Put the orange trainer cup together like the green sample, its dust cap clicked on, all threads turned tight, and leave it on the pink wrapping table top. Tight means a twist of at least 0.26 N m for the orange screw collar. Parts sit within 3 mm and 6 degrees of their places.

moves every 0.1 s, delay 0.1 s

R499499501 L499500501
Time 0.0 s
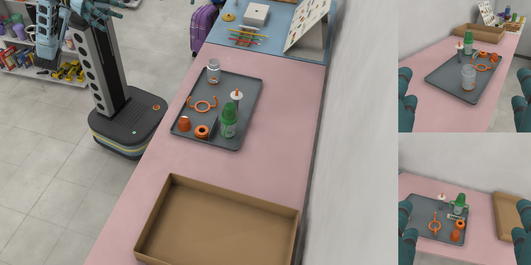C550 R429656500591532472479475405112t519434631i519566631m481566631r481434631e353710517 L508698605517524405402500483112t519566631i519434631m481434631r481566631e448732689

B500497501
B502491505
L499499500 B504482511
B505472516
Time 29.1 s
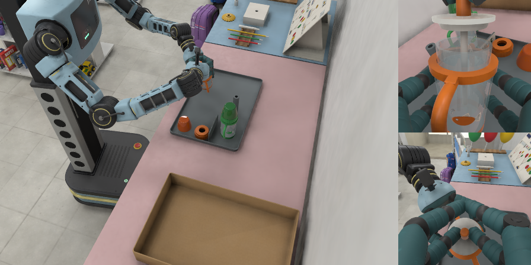C550 R502710506519536591598499480000t519495631i519508630m481511632r481489632e419715450 L504735515543545422410525465051t519532630i519465631m481466631r481532631e426726611

hold
R499500501
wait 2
R499501499501500500500
R499502499502500499500
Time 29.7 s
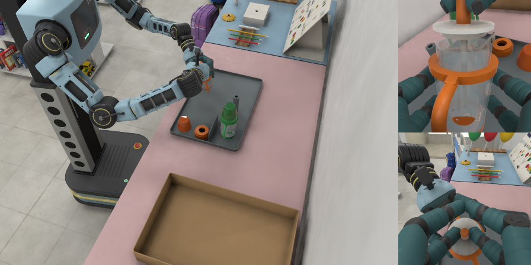C550 R502710506519536591598499480000t519495631i519508630m481511632r481489632e419715450 L504735515543545422410525465051t519532630i519465631m481466631r481532631e426726611

R499504500i500496499
R500506501502500500500
R500507503501500500500
R500507503
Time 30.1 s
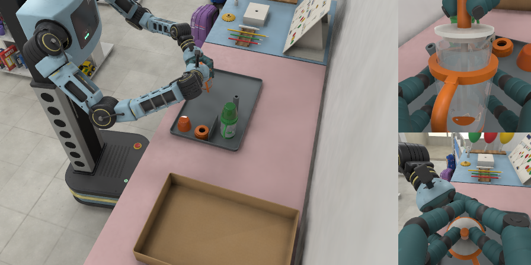C550 R502712506519534592598499480000t519494631i519507631m481511632r481489632e418716451 L504735515543545422410525465051t519532630i519465631m481466631r481532631e426726611

R499505503i500497498
R499504502
hold
R499501501
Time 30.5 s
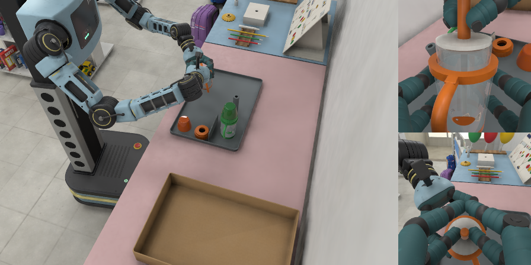C550 R502713507519534592598499480000t519494631i519508630m481511632r481489632e418716451 L504735515543545422410525465051t519532630i519465631m481466631r481532631e426726611

hold
hold
Rt500499500i500500499m500495498r500505498
R499499500t500486502i500512502m500508500r500492500
Rt500477502i500525502m500522500r500478500
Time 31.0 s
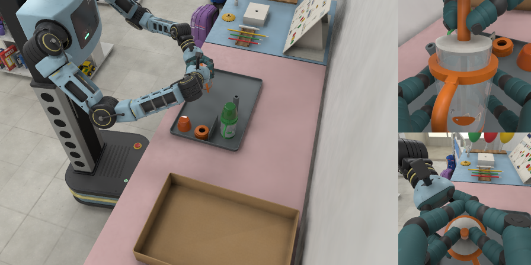C550 R502714507519534592598499480003t519491631i519510630m481512632r481487632e418716451 L504735515543545422410525465051t519532630i519465631m481466631r481532631e426726611

Rt500472500i500528501m500526499r500475499
Rt500480499
R498498499
R498496496
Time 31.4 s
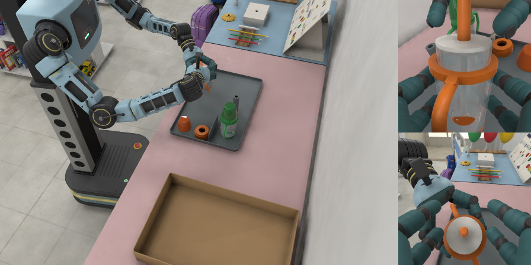C550 R502713507519534592598499480058t519463631i519537631m481537631r481463631e418716451 L504735515543545422410525465051t519532630i519465631m481466631r481532631e426726611

R497492492500500501500
R496488486500502505500r500499500
R495485481499504510500
R495485476499508519500e502492489
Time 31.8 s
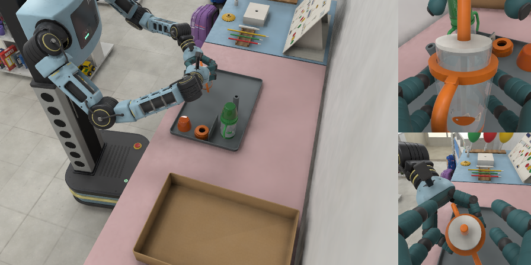C550 R501710502519536591597505477059t519462631i519538631m481538631r481462631e418715449 L504735515543545422410525465051t519532630i519465631m481466631r481532631e426726611

R496486474499512528500
R497490474498516536500
R497493475498518540500
R498495475497521543500
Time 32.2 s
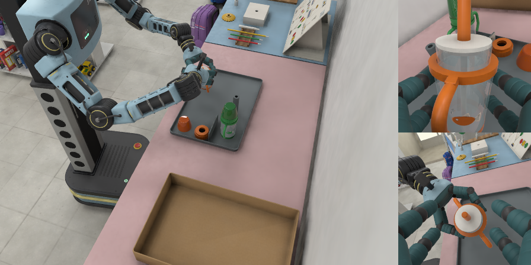C550 R501707495519543588586535464059t519462631i519538631m481538631r481462631e419712444 L504735515543545422410525465051t519532630i519465631m481466631r481532631e426726611

R498497476497523543500
R498497476497525543500
R498498477497526542500e506486492 Lt500471492m500546478
R497500478497528542500e506487493
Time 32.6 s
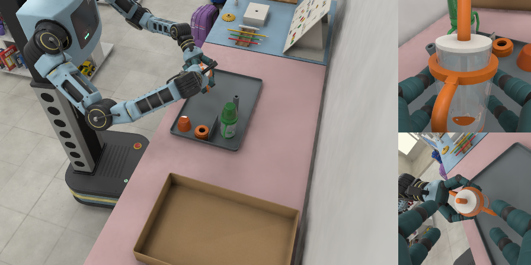C550 R501707487518555582549567444059t519462631i519538631m481538631r481462631e420707440 L504735515543545422410525465051t519532630i519465631m481466631r481532631e426726611

R496502479496529541500e504489494
R495506481496530540500
R494510483496531539500
R493513484496533537500
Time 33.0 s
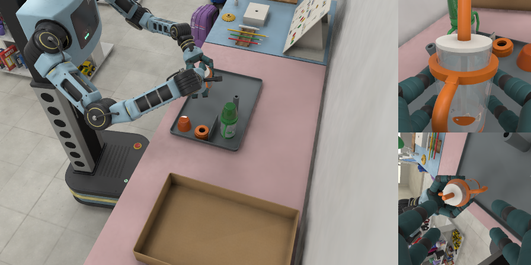C550 R499710479516567573490574434059t519462631i519538631m481538631r481462631e421704438 L504735515543545422410525465051t519533631i519465631m481467631r481532631e426726611

R492515485495534536500
R492515485495535535500
R492515485495536534500
R492516485495537533500e499500498
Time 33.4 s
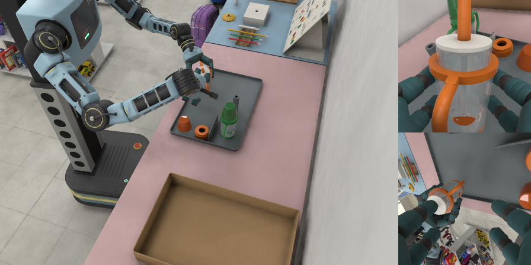C550 R497714475515575564445560442059t519462631i519538631m481538631r481462631e419704436 L504735515543545422410525465051t519533631i519465631m481467631r481532631e426726611

R492516486495538532500e499501500
R493516486494539531500e499500499
R494516487494540529500e498495493
R495516489493541528500e499494494
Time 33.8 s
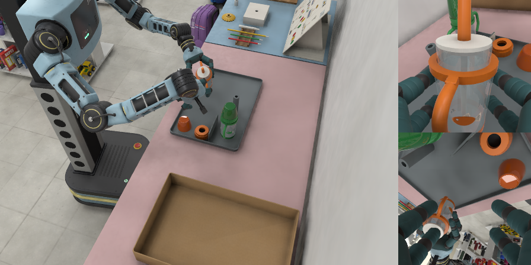C550 R495721469512584552407528476059t519462631i519538631m481538631r481462631e418704435 L504735515543545422410525465051t519533631i519465631m481467631r481532631e426726611

R497517491493542526500
R499517494493543525500
R502518496493543524500
R504518498493544522500
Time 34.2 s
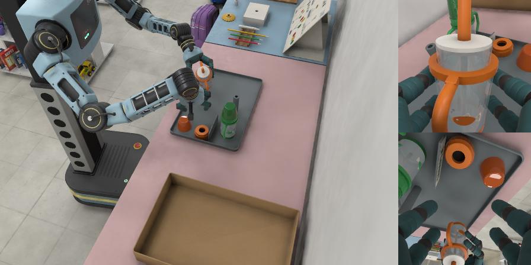C550 R495726467510590542401504515059t519462631i519538631m481538631r481462631e418703434 L504735515543545422410525465051t519533631i519465631m481467631r481532631e426726611

R505518499492545521500
R505518499492546519500
R505518499491546517500
R504519500491546516500
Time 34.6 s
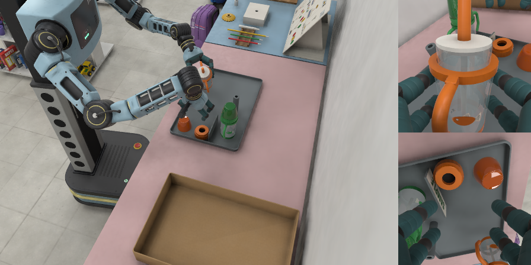C550 R497732466507595530422486561059t519462631i519538631m481538631r481462631e421703437 L504735515543545422410525465051t519533631i519465631m481467631r481532631e426726611

R505518500491547514500e509504516
R505519500491547513500e509505518
R505518500490548511500e509501515
R504519500490548510500e509498511
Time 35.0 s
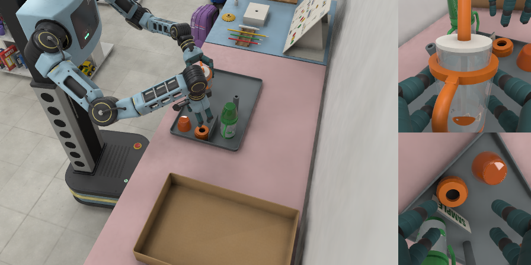C550 R499738466504598518465485592059t519462631i519538631m481538631r481462631e424704442 L504735515543545422410525465051t519533631i519465631m481467631r481532631e426726611

R504518500489548508500e509497511
R504517499490544506500e509495509
R504515499491539504500e509495509
R503511499493531503500e507496508
